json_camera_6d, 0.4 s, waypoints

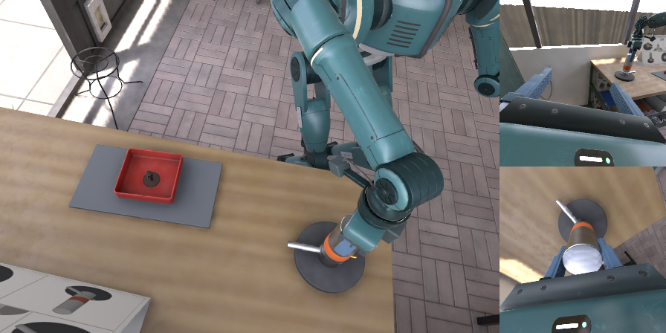R 181 123 582, -6 50 86, 61 -67 43, 55. L 700 -165 655, -43 80 -41, -89 -29 36, 110. Base. Camera 1504, 6 -50 -86
{"right": {"position": [0.181, 0.123, 0.582], "rotation": [-0.791, -0.554, 0.261, 0.609, -0.667, 0.430], "gripper": 0.055}, "left": {"position": [0.700, -0.165, 0.655], "rotation": [-0.163, -0.521, -0.838, -0.888, -0.294, 0.355], "gripper": 0.110}, "base": [0.000, 0.000, 0.000]}

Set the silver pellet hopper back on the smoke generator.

{"right": {"position": [0.180, 0.123, 0.582], "rotation": [-0.791, -0.553, 0.263, 0.608, -0.658, 0.445], "gripper": 0.071}, "left": {"position": [0.700, -0.165, 0.655], "rotation": [-0.164, -0.521, -0.838, -0.887, -0.293, 0.356], "gripper": 0.110}, "base": [0.000, 0.000, 0.000]}
